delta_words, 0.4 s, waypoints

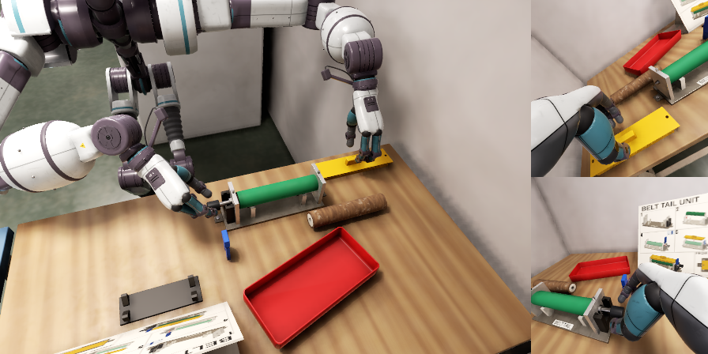R -116 638 477, 61 77 20, 32 -1 -95, 22, tips 21 29 153, 22 87 155, 9 56 81. L 282 645 681, 0 100 -1, -30 1 95, 44, tips 22 -25 153, 30 -89 155, 6 -89 155. Base. Camera 717, 3 75 66, 100 -3 0

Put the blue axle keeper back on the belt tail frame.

R right 9 up 46 near 22 tipnear 5 ccw 1 tipleft 13 open 16t500489501i499511500m500498511 L right 0 close 5t500496500i500502499m500501500 B500500500
